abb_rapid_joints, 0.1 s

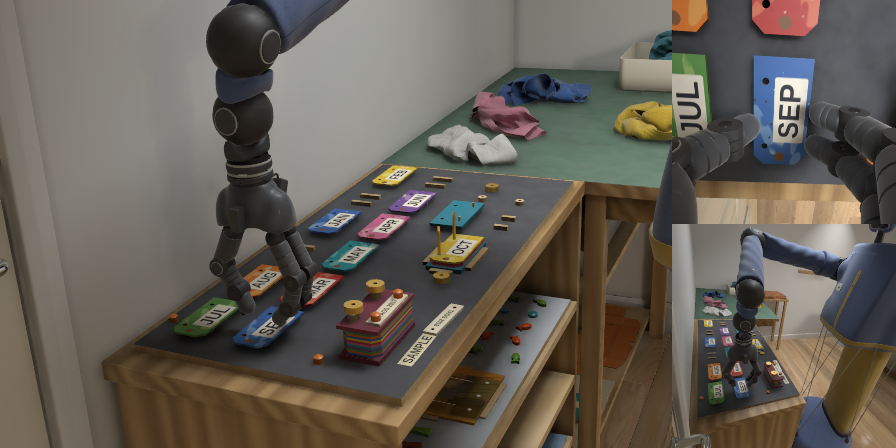R joints 98 -6 -111 90 -68 9 -5, 650 258 59, -2 -1 -100, -98 -20 2, 39, tips 0 -32 176, 15 30 178, -15 29 178. Torso joints 705. Base. Camera -188 1099 617, 60 -72 -36, -78 -62 -6
MoveAbsJ [97.7,-6.3,-111.2,89.8,-68.4,8.7,-5.4], vmax, fine, tool0;
g_MoveTo 39.1;
Set_thumb [0.0,-31.7,176.5];
Set_index [15.2,30.3,178.2];
Set_middle [-15.2,29.4,178.3];
Set_torso [705.1];
Set_base [0.0,0.0,0.0];

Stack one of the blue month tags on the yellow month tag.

MoveAbsJ [97.7,-6.3,-111.3,89.8,-68.4,8.7,-6.0], vmax, fine, tool0;
g_MoveTo 39.9;
Set_thumb [0.0,-32.2,176.7];
Set_index [15.2,30.6,178.3];
Set_middle [-15.2,29.1,178.6];
Set_base [0.0,0.2,0.0];
